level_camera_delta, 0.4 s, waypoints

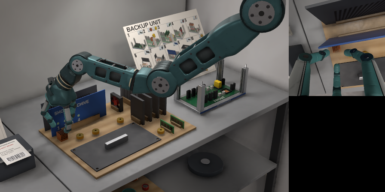R -277 739 1218, -5 100 7, 100 5 0, 46, tips 0 -31 152, 27 16 153, -27 16 152. Base. Camera 816, 0 46 89, 100 1 0

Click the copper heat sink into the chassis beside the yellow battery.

R488529512501502500497t500501500i499499500m501499500 B500500500
